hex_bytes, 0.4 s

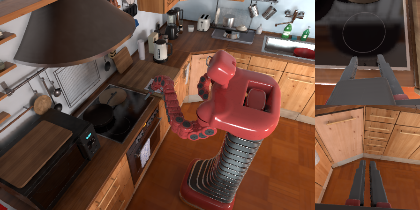R 604 1159 1717, 30 59 75, 93 0 -37, 8. L -130 1199 1353, -51 85 15, 32 3 95, 40. Camera 2206, -2 69 72, 100 3 0

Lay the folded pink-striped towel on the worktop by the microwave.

7FA808802801800800E385DCC916AD7ADAA4841961
